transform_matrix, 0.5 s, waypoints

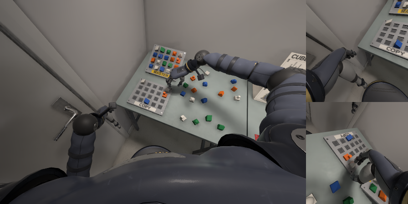R 519 -222 85, 0 0 -100, 16 99 0, 39, tips 15 20 125, 24 74 125, 7 74 126, -10 40 66, -21 39 59. L 355 154 93, -5 -32 -94, -91 -37 17, 96, tips 15 12 123, 21 -106 124, 4 -106 125, -13 -107 122, -28 -104 102. Base. Camera 114 -11 652, 47 -8 -88, -17 -99 0
right matrix: -0.987 0.161 0.003 0.519 0.161 0.987 0.001 -0.222 -0.003 0.001 -1.000 0.085; gripper: 0.039; thumb: 0.015 0.020 0.125; index: 0.024 0.074 0.125; middle: 0.007 0.074 0.126; ring: -0.010 0.040 0.066; little: -0.021 0.039 0.059
left matrix: 0.401 -0.915 -0.047 0.355 -0.872 -0.366 -0.325 0.154 0.280 0.172 -0.945 0.093; gripper: 0.096; thumb: 0.015 0.012 0.123; index: 0.021 -0.106 0.124; middle: 0.004 -0.106 0.125; ring: -0.013 -0.107 0.122; little: -0.028 -0.104 0.102
base: 0.000 0.000 0.000

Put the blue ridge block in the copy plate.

right matrix: -0.979 -0.206 -0.001 0.417 -0.206 0.979 0.001 -0.398 0.001 0.001 -1.000 0.075; index: 0.024 0.073 0.125
left matrix: 0.402 -0.915 -0.047 0.355 -0.872 -0.366 -0.324 0.154 0.279 0.171 -0.945 0.093
